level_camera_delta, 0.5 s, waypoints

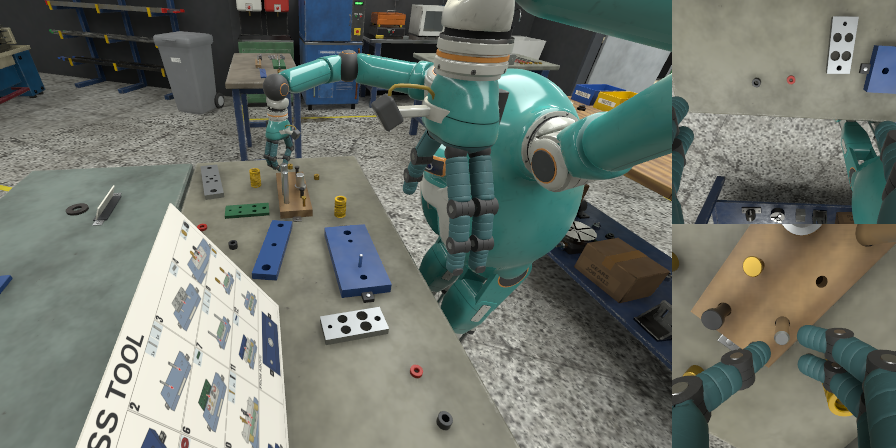R -160 477 1012, 0 100 1, -57 1 -82, 19, tips 0 -18 146, 12 17 146, -12 17 146. L 116 206 319, 0 100 0, -19 0 98, 126, tips 0 75 145, 12 -74 147, -12 -74 147. Base. Camera 553, 2 57 82, 100 -3 0

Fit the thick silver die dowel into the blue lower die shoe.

R500518501500500500486t500508499i500494500m500492500 L500500500 B500500500
